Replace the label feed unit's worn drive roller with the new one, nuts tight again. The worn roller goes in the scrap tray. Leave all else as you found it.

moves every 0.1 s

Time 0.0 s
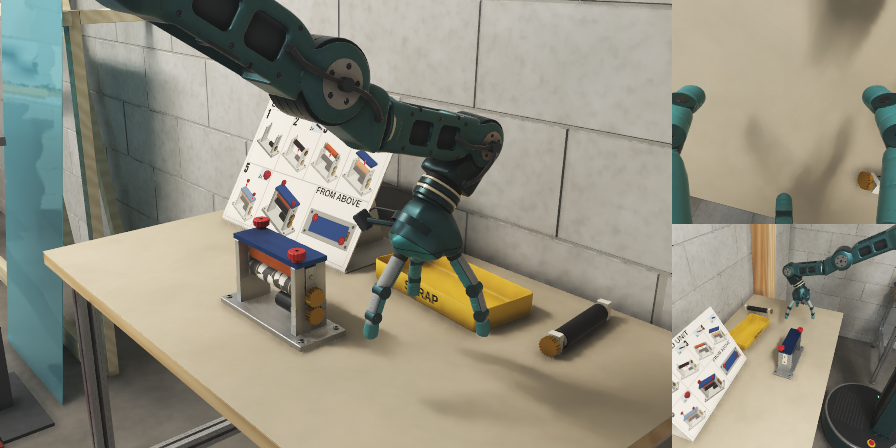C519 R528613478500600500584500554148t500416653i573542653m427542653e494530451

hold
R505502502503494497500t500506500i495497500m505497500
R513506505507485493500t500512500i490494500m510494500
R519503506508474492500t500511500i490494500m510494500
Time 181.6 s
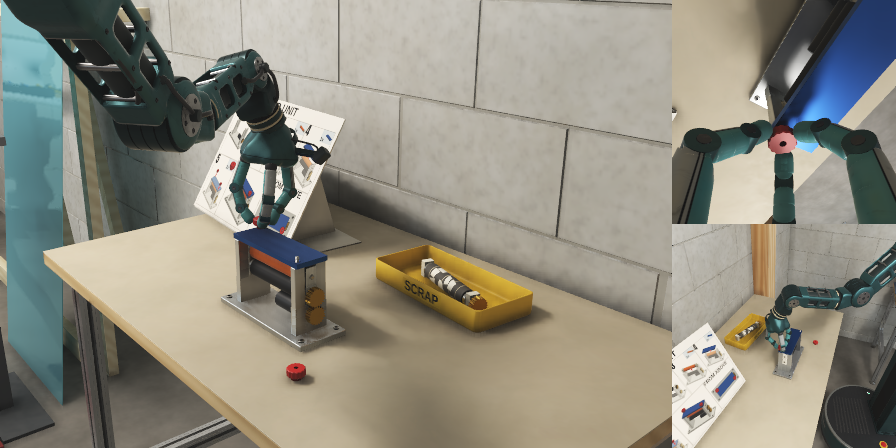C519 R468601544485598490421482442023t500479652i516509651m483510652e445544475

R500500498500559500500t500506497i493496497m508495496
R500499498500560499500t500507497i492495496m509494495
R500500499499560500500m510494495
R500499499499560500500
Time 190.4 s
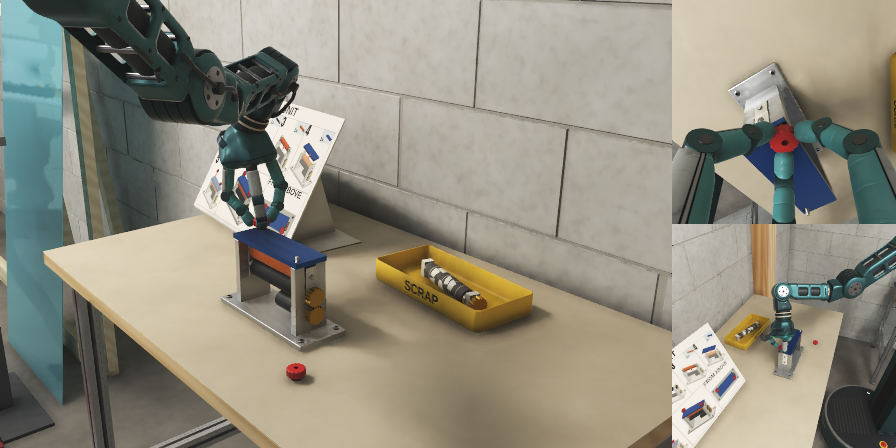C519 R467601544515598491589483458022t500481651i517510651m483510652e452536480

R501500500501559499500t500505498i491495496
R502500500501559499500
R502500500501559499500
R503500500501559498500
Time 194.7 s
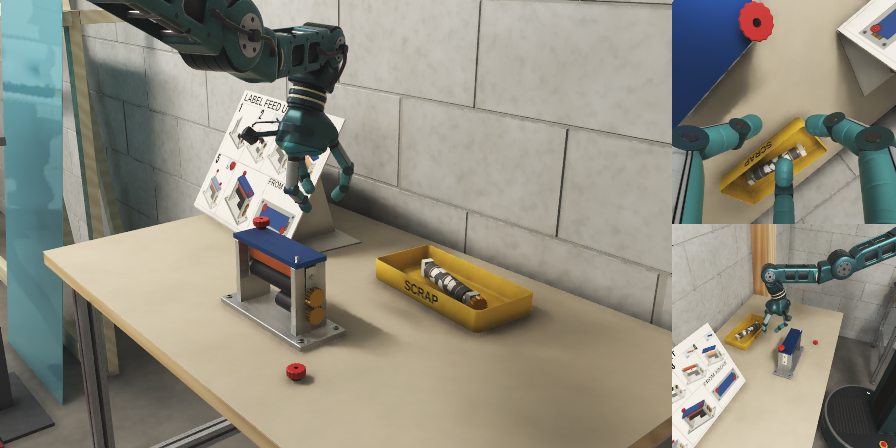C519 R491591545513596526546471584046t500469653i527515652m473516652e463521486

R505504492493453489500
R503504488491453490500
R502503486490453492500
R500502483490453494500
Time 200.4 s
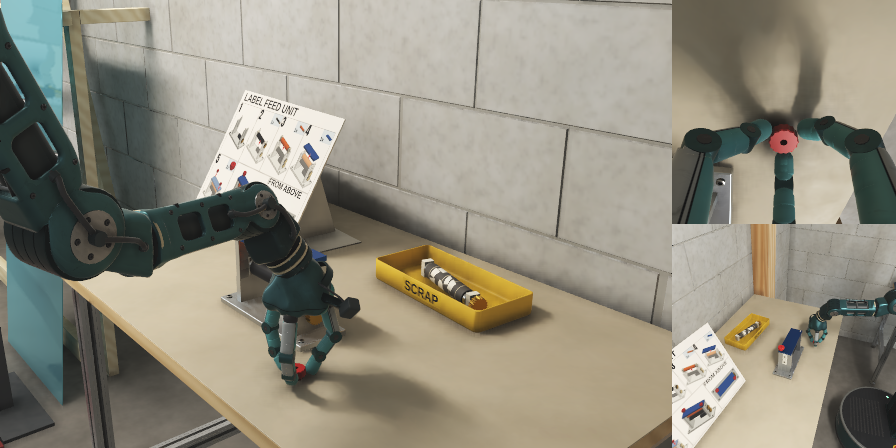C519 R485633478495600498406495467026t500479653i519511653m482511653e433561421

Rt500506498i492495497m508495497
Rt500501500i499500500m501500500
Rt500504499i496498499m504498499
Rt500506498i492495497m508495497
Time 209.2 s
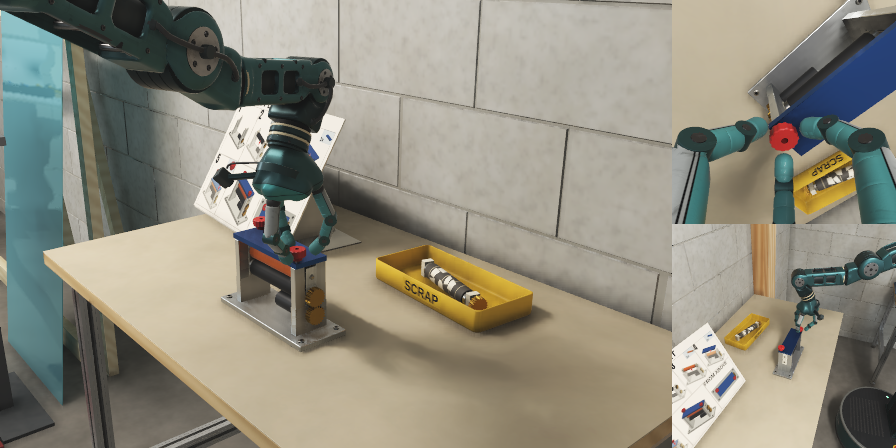C519 R484599507507598516541483590035t500474653i522513653m478513652e454523459

R501500500500440500500
R501500500500440500500
R501500500500440499500
R500501500500440499500
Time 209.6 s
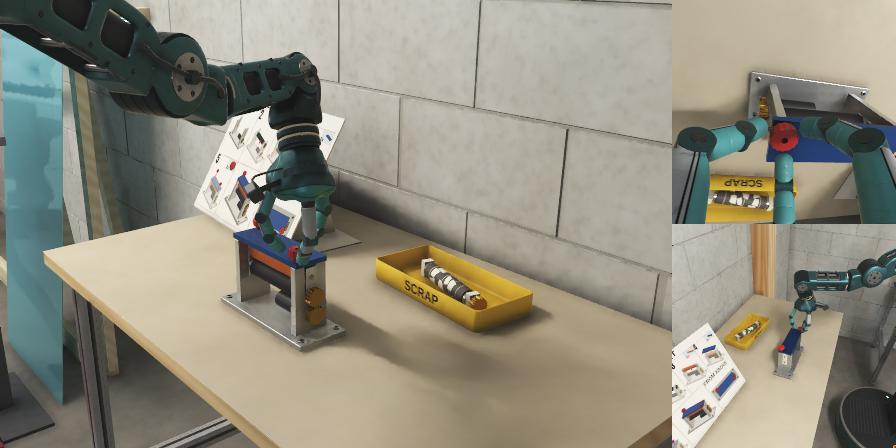C519 R485600507492598516457482588035t500474653i522513653m478513652e450529457

R500500501500440499500
R500500501500440499500
R500501501500440500500
R500501501500440500500
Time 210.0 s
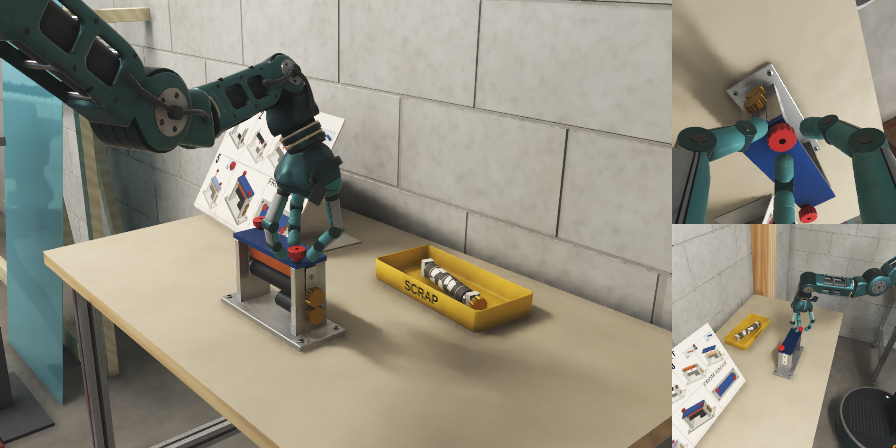C519 R484600507482598504404482523035t500474653i522513653m478513652e446538452

R501501501500440500500
R500502500500440499500
R500501500501441500500
R500501500501444500500
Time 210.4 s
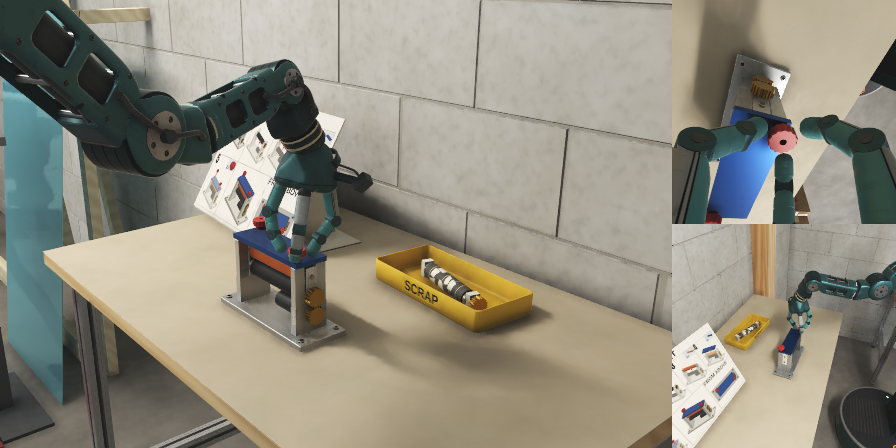C519 R484600507486598489421482441035t500474653i522513653m478513652e445543447

R501500500501464500500
R500501500
R500501500500498500500
hold
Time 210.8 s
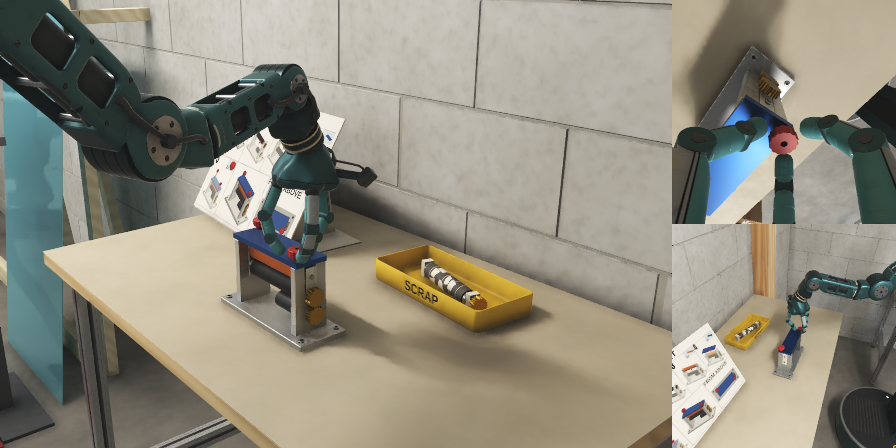C519 R485600507489598487435483426035t500474653i522513653m478513652e445544446

hold
Rt500504500i497498500m502499500
Rt500506500i495497500m504498500
Rt500506500
Rt500505500i496498500m504497500
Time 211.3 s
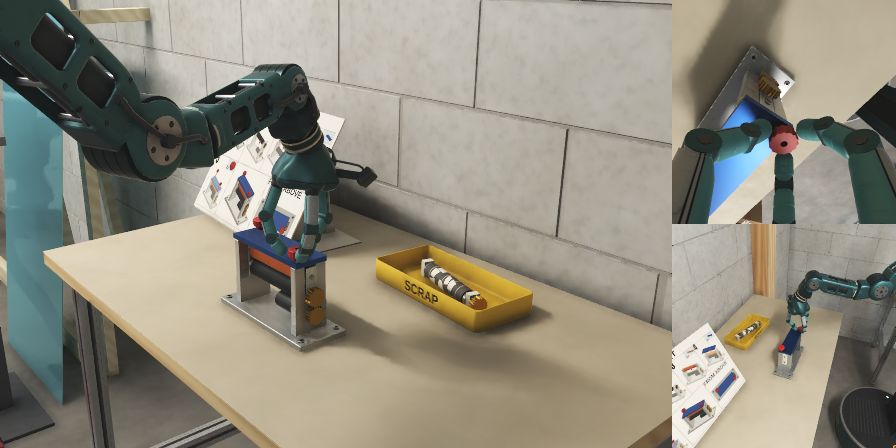C519 R485600507489598487435483426027t500479653i518511653m481511653e445544446

Rt500503499i497499499m502499499
Rt500505497i494496497m506497497
Rt500508495i490494494m510494494
hold
R500499500500502500500m509495496
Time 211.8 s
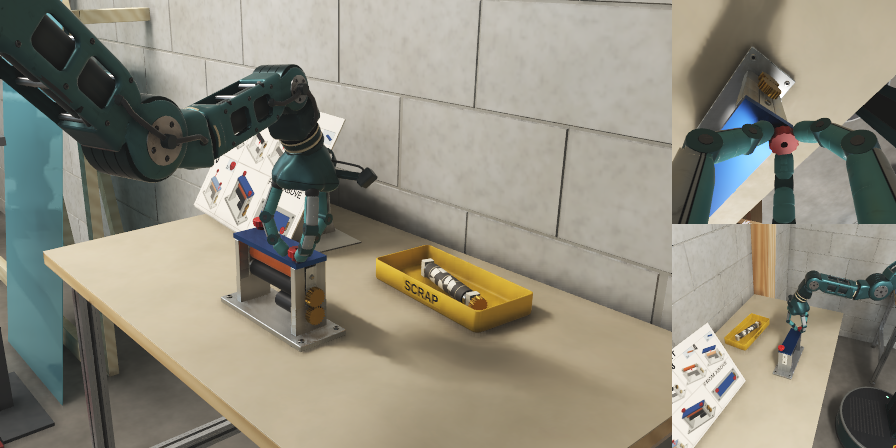C519 R485601507489598487435483426022t500480652i516509652m483510651e445544446

R500499499500514500500
R500498499500528500500
R500499499500543500500i492495496
R500499499500553500500
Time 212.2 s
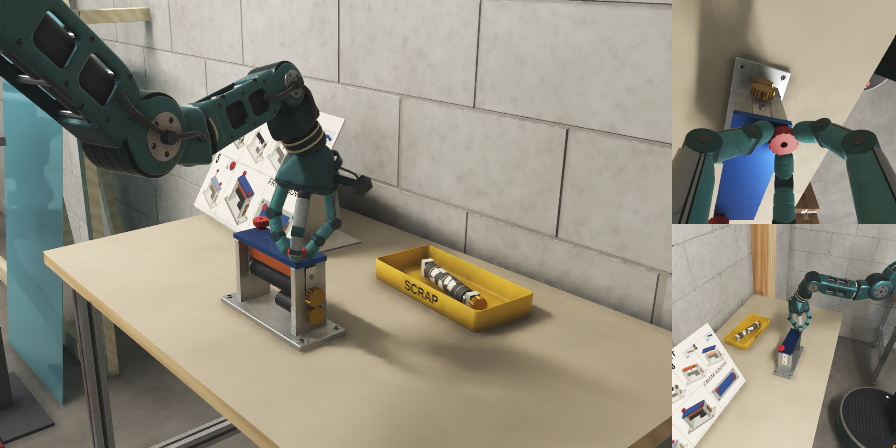C519 R485601507483598494408482464022t500480652i516509651m483510652e445543447

R500498498500559500500
R499499498500560500500
R499499499499560500500
R499499499499560500500
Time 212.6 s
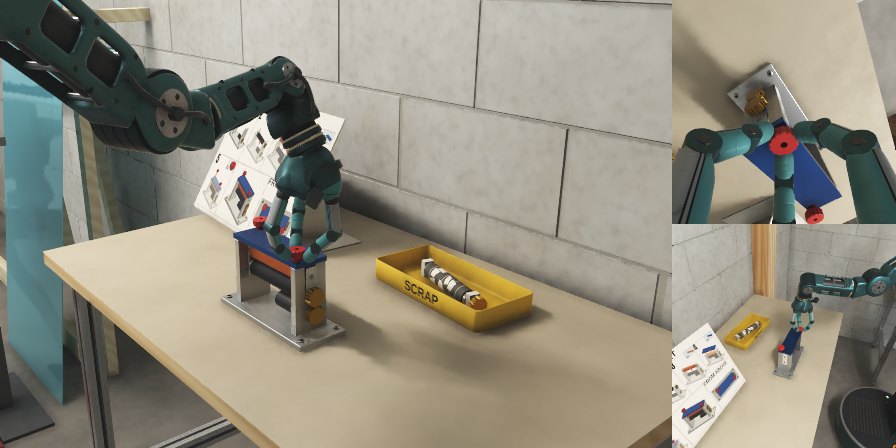C519 R484601507484598509414482548022t500480652i516509651m483510652e446538452

R499498499499560500500
R499498499500560500500
R499499499500560500500
R499498500500560500500
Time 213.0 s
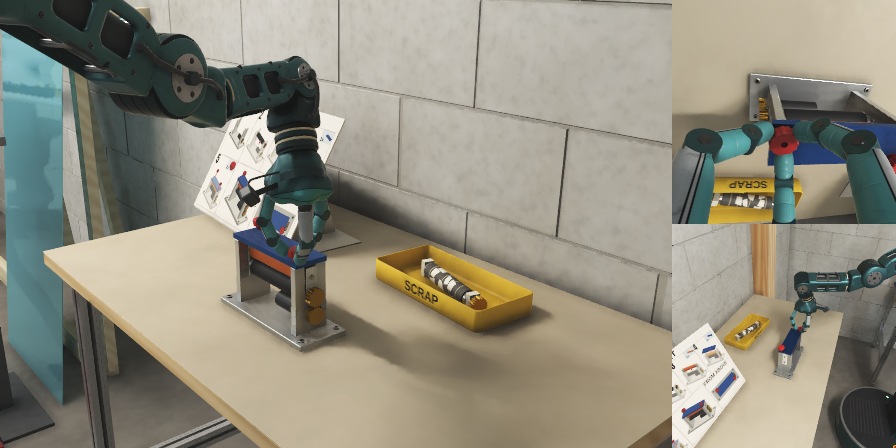C519 R484601507497598518482482597022t500480651i516509651m483510652e450529457

R499498500499560500500
R499498500500560501500
R499498500500560501500
R499498500500560500500
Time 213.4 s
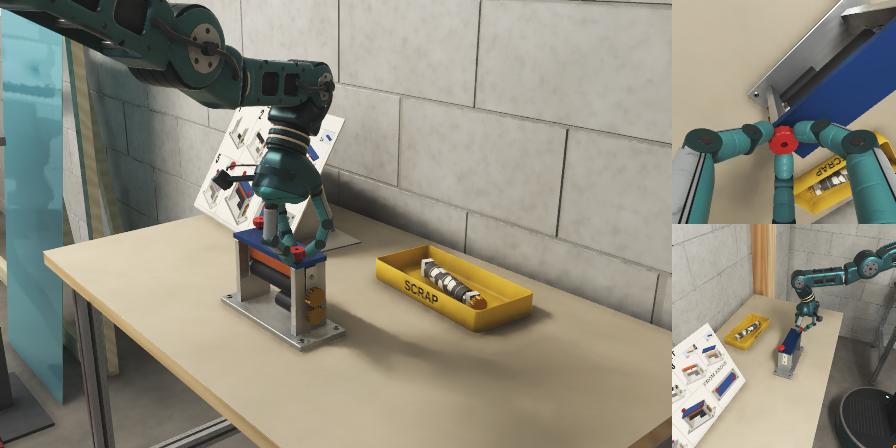C519 R484601507511598513563483576022t500480652i516509651m483510652e454522459

R499498500500560500500
R500499500501560500500
R500499500501560500500
R500498500501560500500
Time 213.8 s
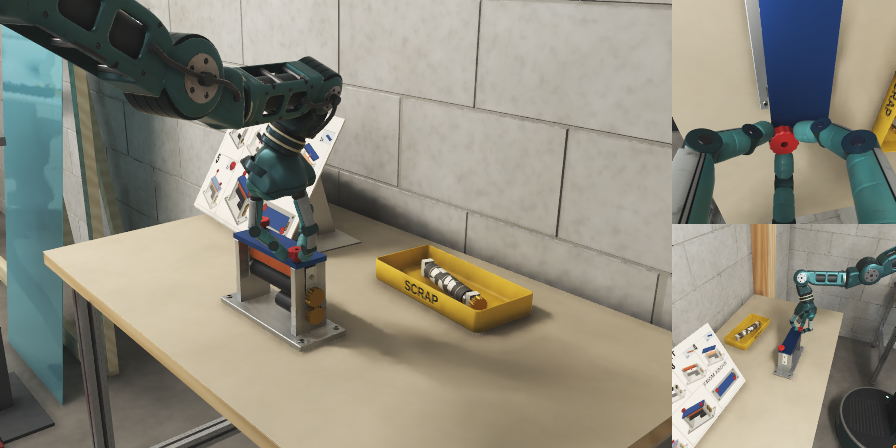C519 R484601507518598500598482500022t500481651i516510652m483510652e454529454

R500499500501561500500t500507498i492494496m508494496
R500499500501561500500i491494496m508494496
R500498500501560500500
R501499500500560500500
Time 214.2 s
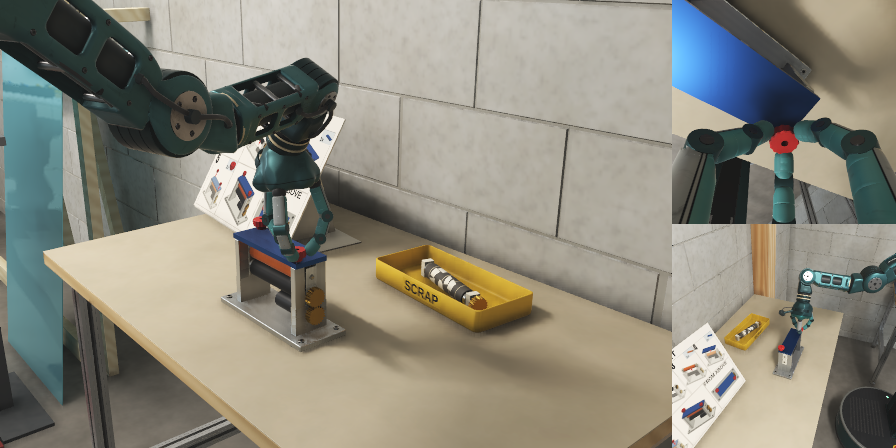C519 R484601507510598486563483424022t500480652i517510652m483510652e452538448

R501499500500560499500
R501499499500561499500
R501499499501561499500i491494495m508494495
R501499499500556498500
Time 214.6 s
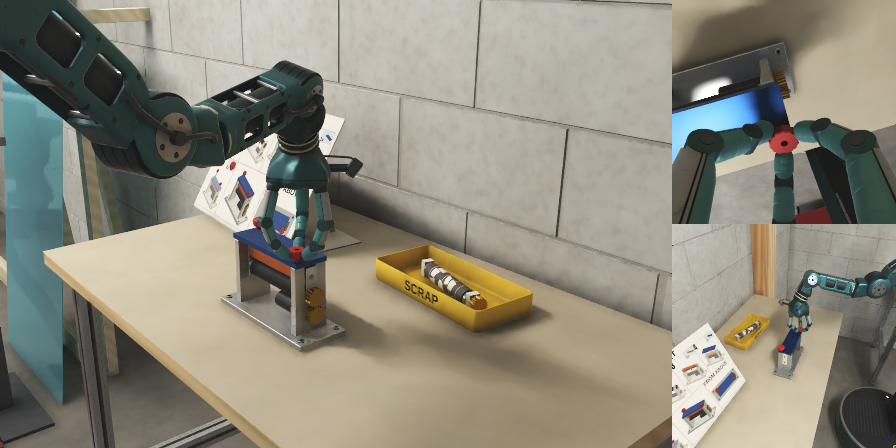C519 R484601507497598483492482402022t500480652i517510652m483510652e448543445

R500499499500536498500i492494495m508494496
Ri492494495m508494495
Ri492494495m508494495
Ri492493496m508494496
Rt500506498i494495497m506496497
R499498499t500502499i498498499m502499499
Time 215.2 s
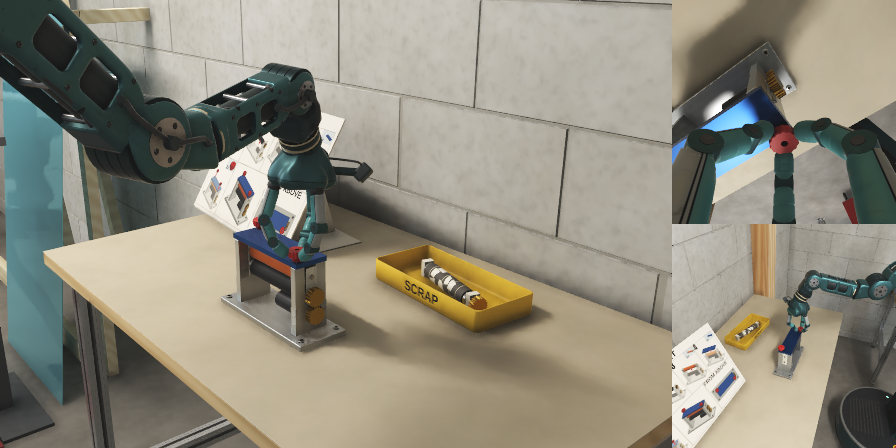C519 R484601507492599485461483409022t500480652i517510652m483510651e446544445

R499498499500498499500t500499500i501500500m499500500
R499498500500487499500t500499500m499501500
R499499499499472499500t500498500i501501500m498501500
R499499499499457500500t500498500i501501500m498501500
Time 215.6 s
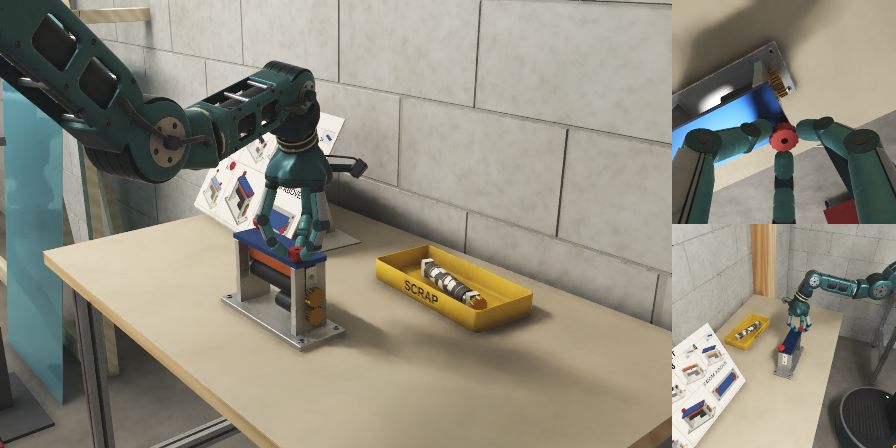C519 R484600507496599483479483404026t500478653i519511652m482510652e447544445

R499499499500446500500t500497499i502501499m497502500
R500499500500441500500i502501499m498501500
R500499500500440500500
R500499499500440501500t500499500
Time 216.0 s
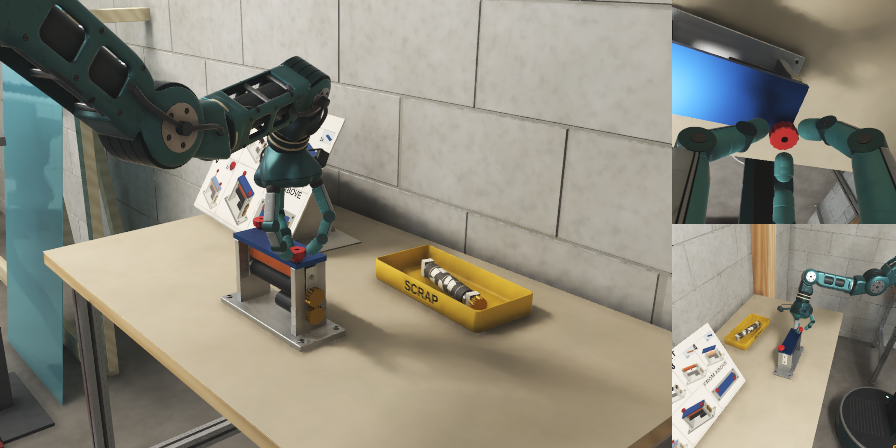C519 R484600507511598485557482420032t500475652i521512651m480512652e450540447

R500499499500440501500i501501501m499501501
R500499499500440500500
R500500499500440500500
R500500500500440500500m499501500
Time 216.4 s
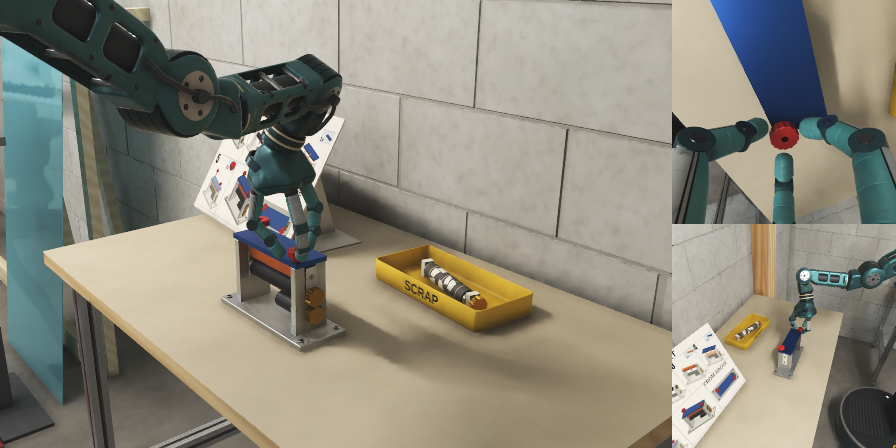C519 R484600507518598499598482493034t500475652i522513652m479512653e454532452

R500499500500440500500
R500499499499440500500
R500499499499440500500
R500499500499440500500
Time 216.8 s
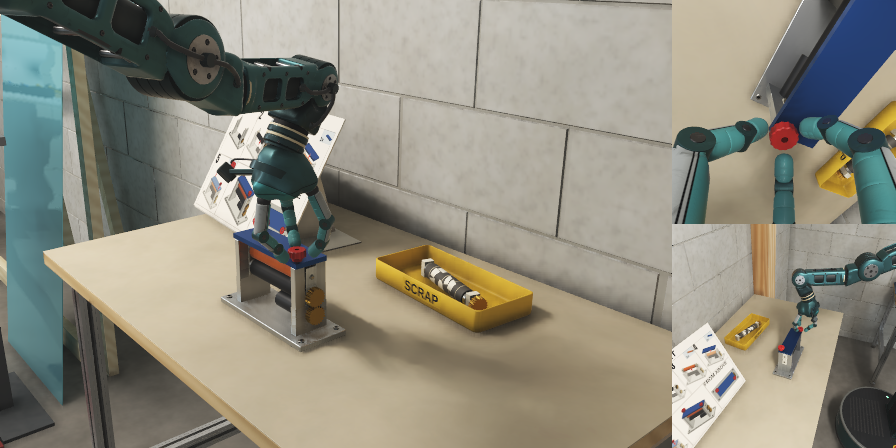C519 R484600507512598513567482572034t500475652i522513652m478513652e455524458

R500500499500440500500
R501500500500440500500
R500501500499440500500
R501500501499440500500
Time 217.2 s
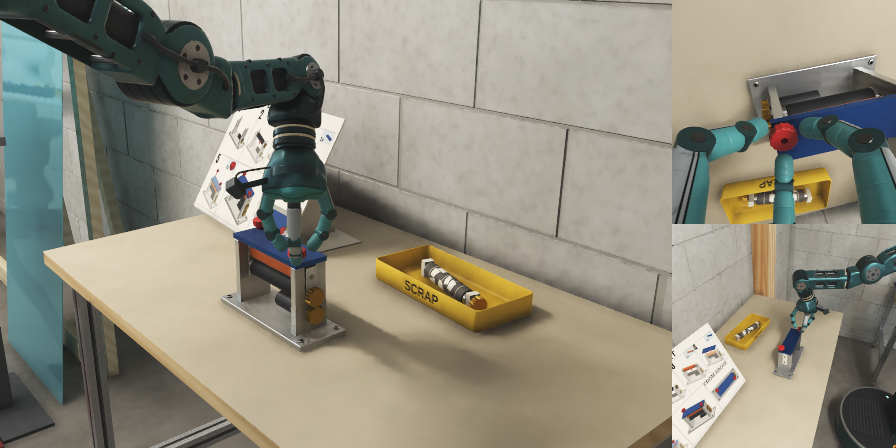C519 R484600507500598518499482598034t500475652i522513652m478513652e451527458

R501500500500440500500
R500500500500440499500
R500500501500440499500
R500500501500440500500
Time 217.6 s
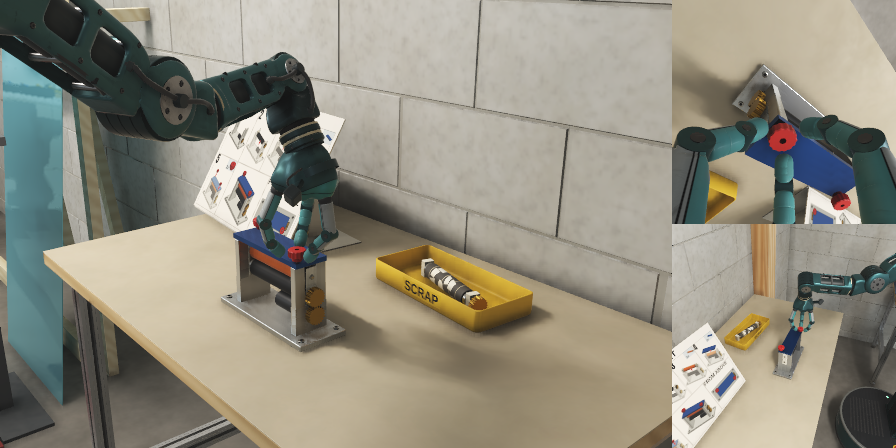C519 R484600507485598509417483553034t500475652i522513652m478513652e446536453

R500501501500440500500
R500502500501440500500
R500501500501441500500
R500501500501441500500
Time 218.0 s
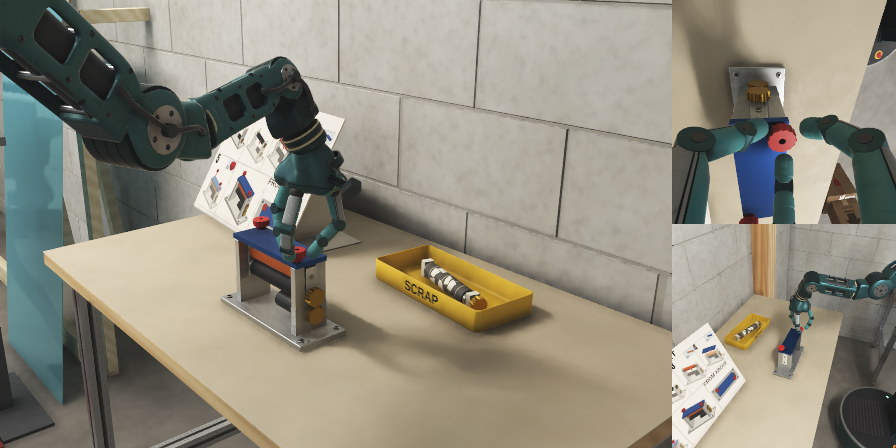C519 R484600507483598494406482470034t500475652i522513652m478513652e445542448

R500501501501444499500
R501501501501464499500
R500501500500487500500
hold
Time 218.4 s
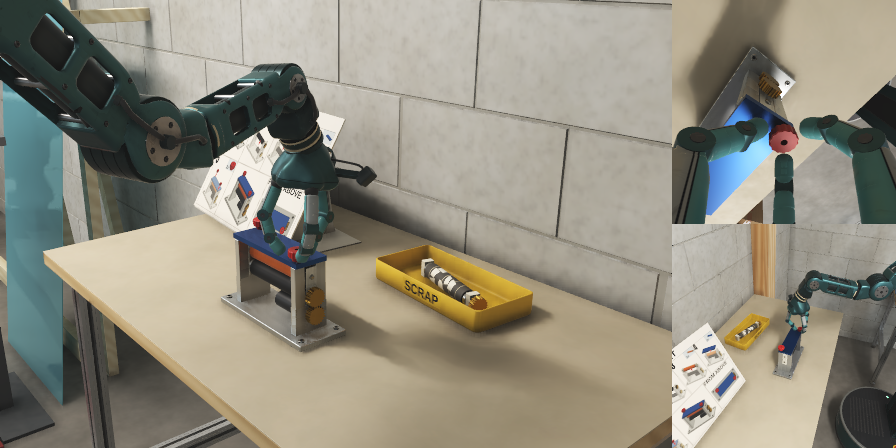C519 R484600507489599487435483426034t500475652i522513652m478513652e445544445

hold
Rt500502500i498499500m502499500
Rt500504500i496498500m504498500
Ri496498500
Rt500504500i496497500m504498500
